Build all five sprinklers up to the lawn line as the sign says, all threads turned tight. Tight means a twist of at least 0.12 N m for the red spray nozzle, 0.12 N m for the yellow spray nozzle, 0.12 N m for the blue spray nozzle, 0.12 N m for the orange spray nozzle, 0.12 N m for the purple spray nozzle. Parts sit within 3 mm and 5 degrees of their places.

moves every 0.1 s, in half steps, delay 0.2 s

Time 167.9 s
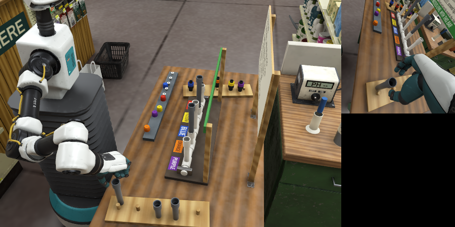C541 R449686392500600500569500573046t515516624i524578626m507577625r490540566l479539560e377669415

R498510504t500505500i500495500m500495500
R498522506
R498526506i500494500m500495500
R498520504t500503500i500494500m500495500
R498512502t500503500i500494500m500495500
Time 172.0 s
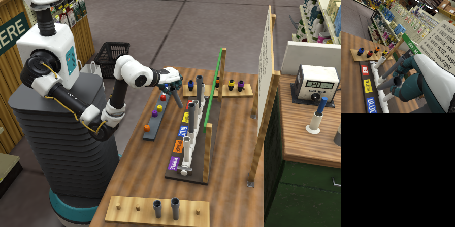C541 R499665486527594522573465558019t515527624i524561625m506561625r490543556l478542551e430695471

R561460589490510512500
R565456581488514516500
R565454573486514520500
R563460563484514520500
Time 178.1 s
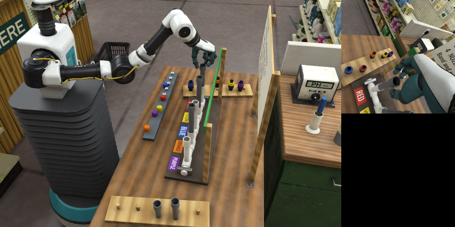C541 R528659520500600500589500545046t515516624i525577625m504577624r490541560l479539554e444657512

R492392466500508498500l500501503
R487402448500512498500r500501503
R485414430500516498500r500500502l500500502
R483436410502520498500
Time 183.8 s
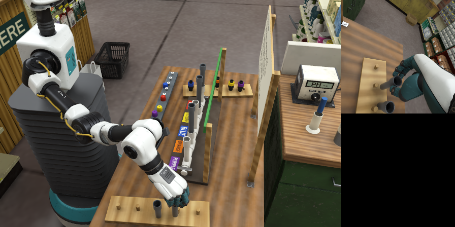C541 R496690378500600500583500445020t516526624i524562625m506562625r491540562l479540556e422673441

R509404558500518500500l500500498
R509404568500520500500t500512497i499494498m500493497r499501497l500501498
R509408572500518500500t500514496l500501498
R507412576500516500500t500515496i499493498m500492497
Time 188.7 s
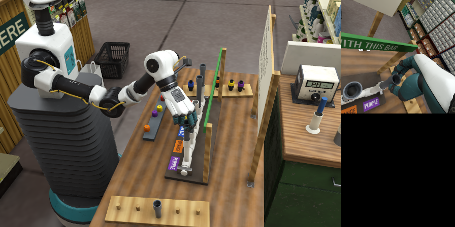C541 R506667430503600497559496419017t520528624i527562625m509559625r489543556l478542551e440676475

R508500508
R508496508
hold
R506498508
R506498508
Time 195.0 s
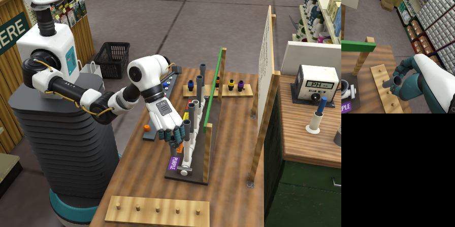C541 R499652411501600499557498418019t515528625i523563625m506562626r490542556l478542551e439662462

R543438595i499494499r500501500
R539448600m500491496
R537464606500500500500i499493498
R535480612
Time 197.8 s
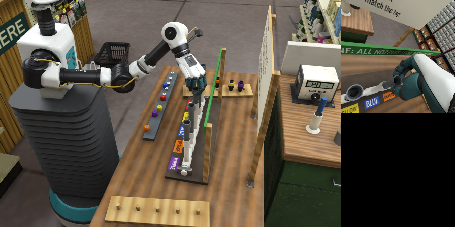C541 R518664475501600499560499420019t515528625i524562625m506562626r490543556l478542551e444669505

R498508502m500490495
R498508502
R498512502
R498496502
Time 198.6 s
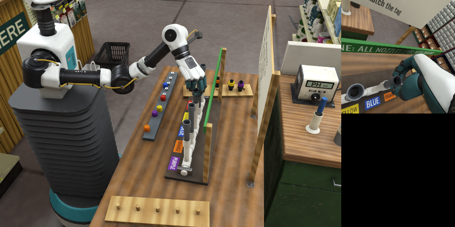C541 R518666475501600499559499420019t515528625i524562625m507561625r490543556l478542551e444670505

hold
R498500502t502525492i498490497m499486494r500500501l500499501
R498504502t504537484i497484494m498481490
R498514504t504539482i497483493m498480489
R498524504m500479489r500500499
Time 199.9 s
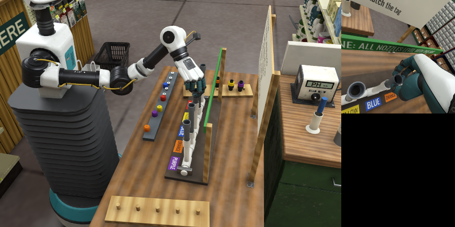C541 R517667476504600499559497420015t516531623i525563625m502559624r490543556l478542551e443672506

R502498500
R502496500
hold
R498498500i496483493
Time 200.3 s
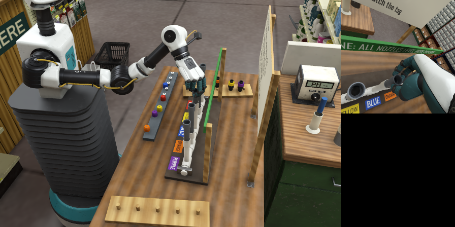C541 R518666476501600499560499420015t516530624i524563625m502559625r490543556l478542551e444670506

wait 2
R498496502t502520493i499491497m502490496
R496494504t501500500i501500500m500499500
Rt500498500i501502500m500502500
R496492504t500496500i500504500m499503499
R496478504t500491500i500510500m500511500r500499502l500499501
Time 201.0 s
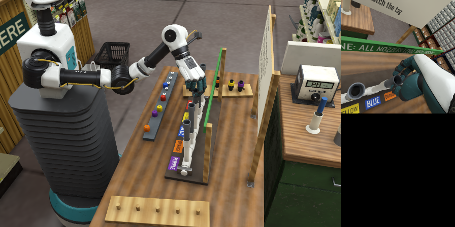C541 R518666476501600499560499420021t515527624i525565625m502562625r490543556l478542551e443670506

R494462504498500498500t500488500i499514500m502516500r500497503l501497503
R482440506494496494500t500491500i499508500m503512500r500499505l500499504
R468426510488494492500t500496500m503505500r500499503l500499503
R460414509486494488500m502501500r500500502l500499505
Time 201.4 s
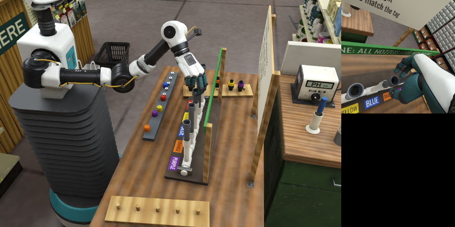C541 R516660476503600498560497420044t515517624i524577625m503576625r490541559l479540553e444667506

R460418505486494488500m502500500r500500502
R472430488490496492500r500500502l501500504
R488448474r500500502
R501468460500498502500t500501500r500500502l500500501
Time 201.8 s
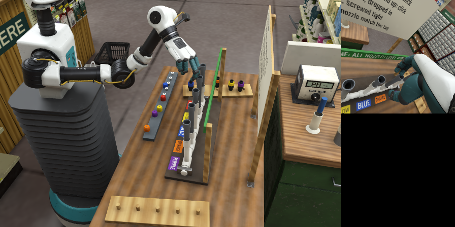C541 R510644476510599489563485424045t515516624i524577625m506577625r490541562l479539558e444664508

R509482456502492502500r500500502
R510494464502488502500
R506500474500488500500r500500502
R502502488r500499501
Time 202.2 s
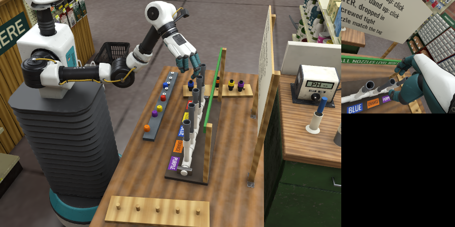C541 R511640467509599491567487427045t515517624i524577625m506577625r490541565l478539559e446659501

hold
hold
hold
R498496504
hold
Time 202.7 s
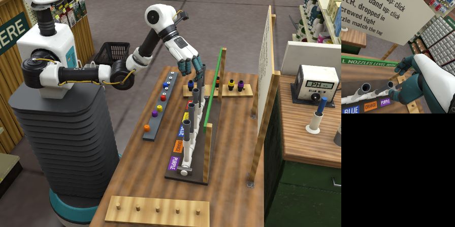C541 R512641465510599491568486428045t515517624i524577625m506577625r490540566l478539559e446660499

B502505501
B506514503
B510525506
B514535508
B517544510
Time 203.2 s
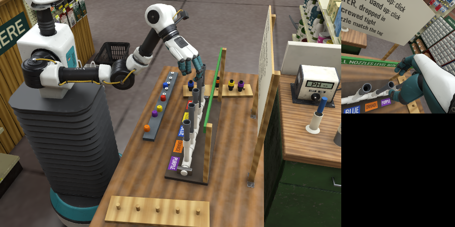C541 R515641470510599491569486429045t515517624i524577625m506577625r490540566l478539559e449660505

B520552512
B522558514
B525563515
B526565515
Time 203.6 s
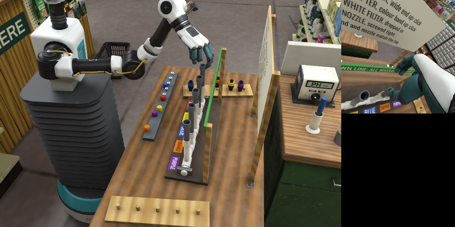C541 R526641492510599491571486431045t515517624i524577625m506577625r490540566l478539559e460660527

B526566515
B525565515
B524564515
B523560514
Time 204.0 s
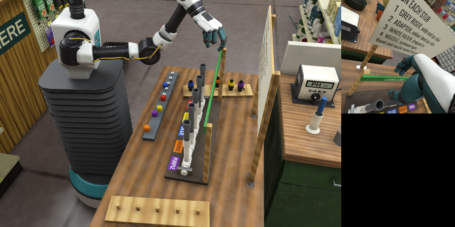C541 R544641528511599491574486434045t515517624i524577625m506577625r490540566l478539559e475660556

B521554512
B518546511
B515538509
B511528507
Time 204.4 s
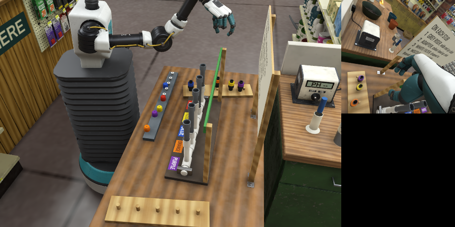C541 R555641554511599491576486437045t515517624i524577625m506577625r490540566l478539559e486660582

B507518504
hold
hold
hold
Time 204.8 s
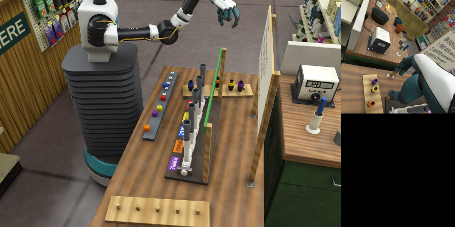C541 R560640568511599492577486438045t515517624i524577625m506577625r490540566l478539559e490660592

R504514492500502500500 B500501500
R516532490500506502500
R526558482500510502500
R532574468502512502500
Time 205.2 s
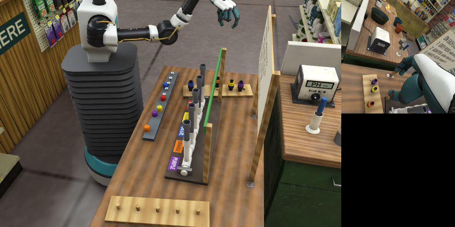C541 R561644565510599492576487437045t515517624i524577625m506577625r490540566l478539559e490662591

R533594456502514502500
R535598456502514500500
R534600464500514500500
R534600470500514500500
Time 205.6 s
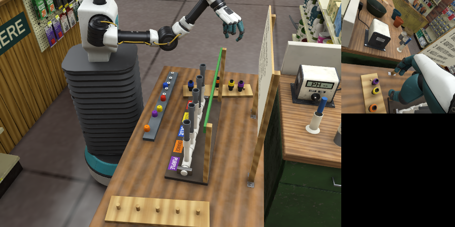C541 R567659558508599492571489431045t515517624i524577625m506577625r490540566l478539559e489670586

R532602472500512500500
R530604472500512500500
R526604476500512500500
R522596480500510500500
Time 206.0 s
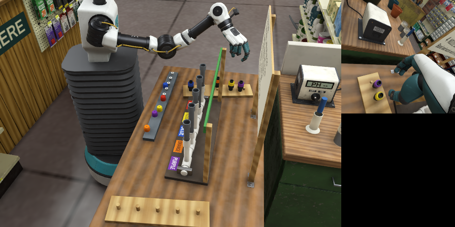C541 R575683551507599492564490424045t515517624i524577625m506577625r490540566l478539559e487678582

R514576488500506500500
R506552496500504500500
R500526500
hold
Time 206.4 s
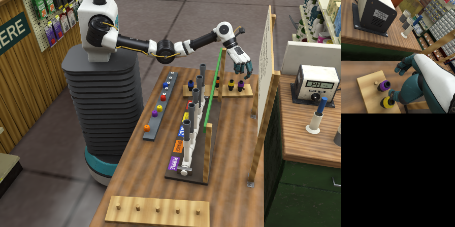C541 R579699548506600492560490421045t515517624i524577625m506577625r490540566l478539559e486682581

R498494502500500498500
hold
hold
hold
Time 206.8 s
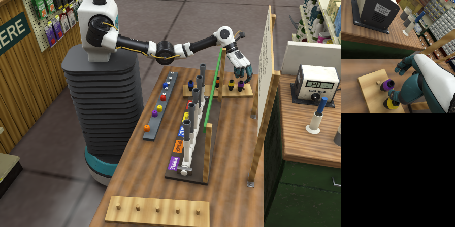C541 R579702548506599492559490420045t515517624i524577625m506577625r490540566l478539559e486682581

R496514504t500505500i500495500m500495500
R496530506
R498536506i500496500m500495500
R498526504t500503500i500496500m500495500
R498516502t499503500i500496500m500495500
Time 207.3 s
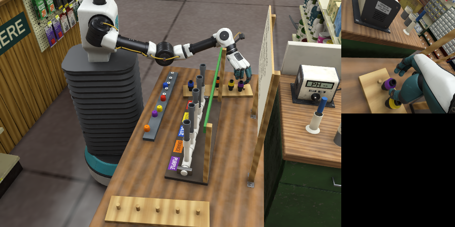C541 R579706548506599492559490420036t515521624i524572625m506573625r490540566l478539559e485685581

R496508502t499503500i500496500m500495500
R498500502t500504500i500496500m500495500
Rt500504500i500496500m500495500
R498496502t500504500i500496500m500495500
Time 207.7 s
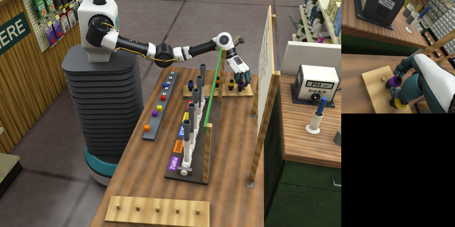C541 R579710548506599492559490420028t515524624i524568625m506566625r490540566l478539559e484686581

Rt500499500i500495500m500501500
Rt500501500i500499500m500499500
Rt501508498i500498499m500496498
Rt501514497i499496499m500493498r500500497l501500497
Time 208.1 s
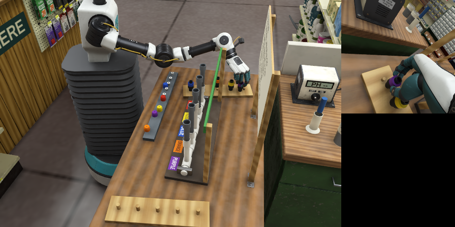C541 R579710548507599492559490420024t515525625i524564626m506564625r490540566l478539559e484686581

Rt501512498i499496499m500495498
Rt501512497i499495498m499494498r500500497
R498486502r500500497l501501497
R498470502
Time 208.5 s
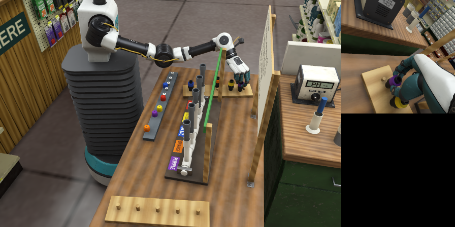C541 R579710548506599492559490420021t515527624i524564625m506563625r491540563l479539557e484686581

R496442500r500500497l500500498
R494416496r499500497l500500498
R492394488
R488386478498500500500
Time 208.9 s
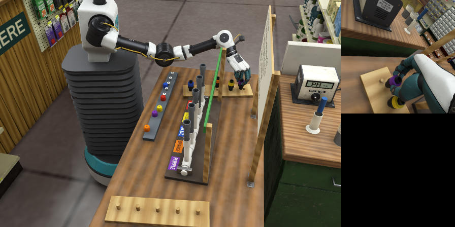C541 R579703548506599492559490420021t515527624i524564625m506563625r491540560l479540554e486682581

R482388464r500501498l500501498
R477392452498500498500
R473400444498500498500
R471406436t500511498r500502499l500501499
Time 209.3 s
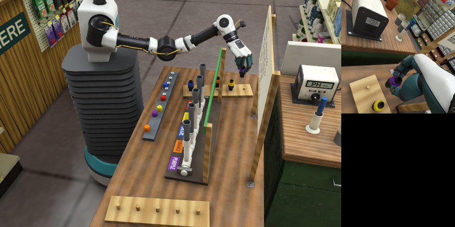C541 R577681542507599491559489420021t515527624i524564625m506563625r490540557l479540552e489672577

R465410430498502498500
R459414429
R451418429
R447422429
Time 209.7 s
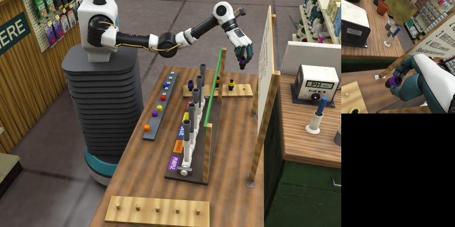C541 R571663528508599490559487420021t515527625i524564625m506563625r490542556l478542551e490664568

R441426429500502502500
R437430431
R433432431500502502500
R431436431502502502500
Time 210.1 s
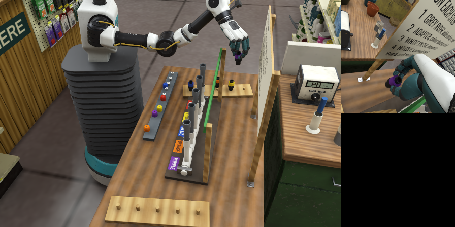C541 R561648513507599490558488419021t515527625i524564625m506563625r490542556l478542551e489657558

R429440427
R427450423502502502500
R425460419502502502500
R427472415
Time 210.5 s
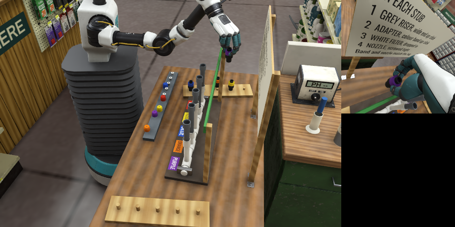C541 R547636498506599491557489419021t515527625i524564625m506563625r490542556l478542551e486650547

R431484413
R433494409
R435506407t499511497i499495499m501494498r499501500
R439516407500498500500
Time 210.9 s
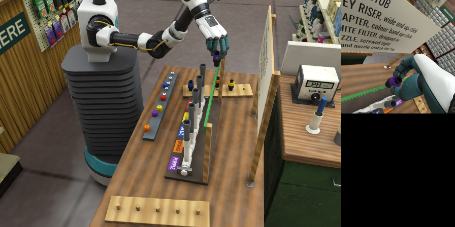C541 R534632480505600493557491418021t515527625i524564625m506563625r490542556l478542551e480648534

R443524409
R445530407t501512497
R445534409498498500500t501514496i499495499m499493497
R445538407t501515496i499494499
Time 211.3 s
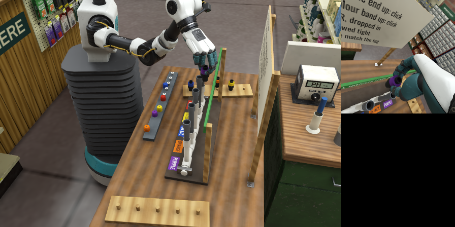C541 R521637458505600493558491419021t514527624i523564625m507563625r489543556l478542551e471650522

R447540411498498498500i499494498m499492497
R453540417t502516495i499492497m500491496
R459538433
R471534456i499493498
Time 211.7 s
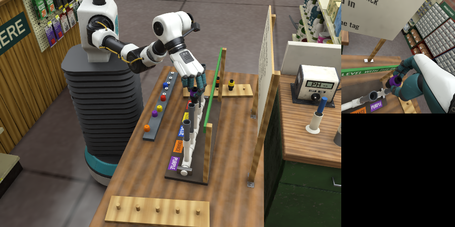C541 R512645441506600492559491420020t514528624i523564625m506563625r489543556l478542551e461652512

R484522478
R492508492498498500500
hold
hold
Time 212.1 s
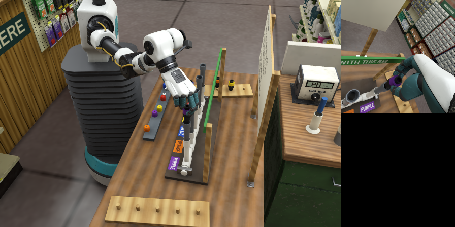C541 R507652431506600492559490420020t515528624i523564625m507563625r489543556l478542551e457654509

hold
R496498504
R496500506
R496502506
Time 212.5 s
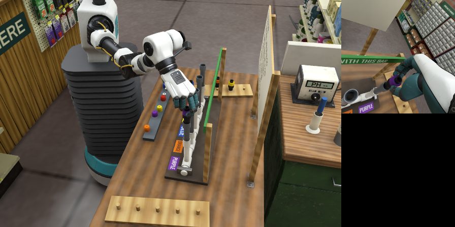C541 R507652431506599492560490420020t515528624i524564625m507563625r489543556l478542551e456654508

R496506504
R496508504
R496508504
R496508504
